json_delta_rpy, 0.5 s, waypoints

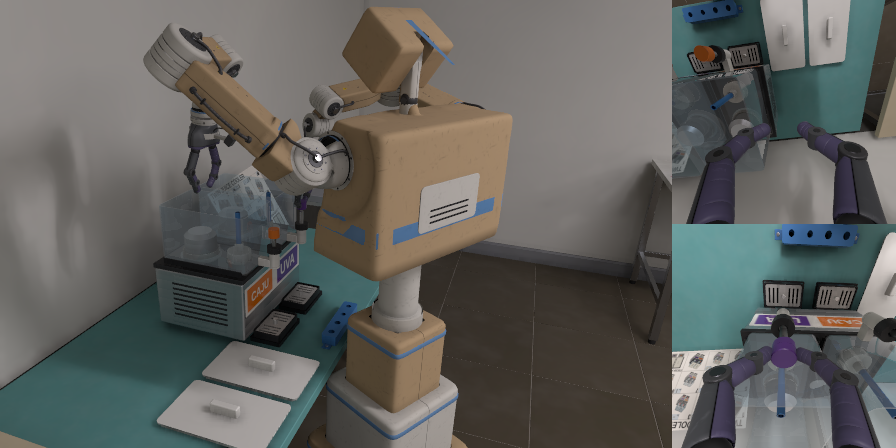R 427 -21 335, 16 11 -98, -50 87 1, 22, tips 0 -20 145, 0 19 146. L 348 328 474, 8 4 -100, -42 91 0, 31, tips 0 24 146, 0 -24 146. Base. Camera -782 887 868, 70 -61 -37, -64 -76 3

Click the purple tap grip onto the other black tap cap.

{"right": {"position": {"x": 0.0, "y": -0.7, "z": -19.2}, "rotation": {"roll": -0.4, "pitch": -0.7, "yaw": 0.0}, "grip": 0.06, "thumb": {"thumb_x": 0.0, "thumb_y": 29.7, "thumb_z": -15.3}, "index": {"index_x": 0.0, "index_y": -42.4, "index_z": -26.3}}, "left": {"position": {"x": 0.1, "y": 0.0, "z": -0.1}, "rotation": {"roll": 0.1, "pitch": -0.1, "yaw": 0.0}, "index": {"index_x": 0.0, "index_y": -0.4, "index_z": 0.1}}}
